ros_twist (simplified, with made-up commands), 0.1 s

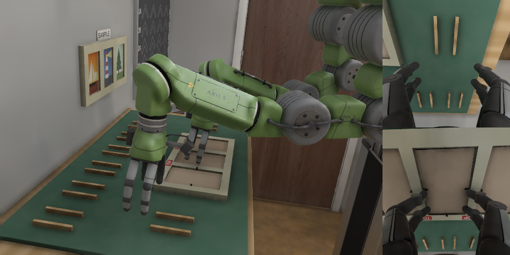R 455 -33 52, 14 -1 -99, 2 100 0, 75, tips 18 -44 147, 18 47 147, -18 42 147, -18 -42 146. L 523 301 96, 7 0 -100, 0 100 0, 108, tips 18 62 147, 18 -61 147, -18 -62 147, -18 62 147. Base. Camera 352 924 489, 12 -93 -35, -99 -15 7

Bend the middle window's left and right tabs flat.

right_twist: {linear: {x: -0.003, y: -0.002, z: 0.044}, angular: {x: 0.00, y: 0.00, z: 0.00}}
right_gripper: {position: 0.092}
right_thumb: {thumb_x: 0.000, thumb_y: -0.049, thumb_z: -0.007}
right_index: {index_x: 0.000, index_y: 0.000, index_z: 0.000}
right_middle: {middle_x: 0.000, middle_y: 0.060, middle_z: 0.000}
right_ring: {ring_x: 0.000, ring_y: -0.060, ring_z: 0.000}
left_twist: {linear: {x: 0.000, y: 0.000, z: 0.000}, angular: {x: 0.00, y: 0.00, z: 0.00}}
left_gripper: {position: 0.107}
left_thumb: {thumb_x: 0.000, thumb_y: 0.000, thumb_z: 0.000}
left_index: {index_x: 0.000, index_y: 0.000, index_z: 0.000}
left_middle: {middle_x: 0.000, middle_y: 0.000, middle_z: 0.000}
left_ring: {ring_x: 0.000, ring_y: 0.000, ring_z: 0.000}
cmd_vel: {linear: {x: 0.000, y: 0.000}, angular: {z: 0.00}}
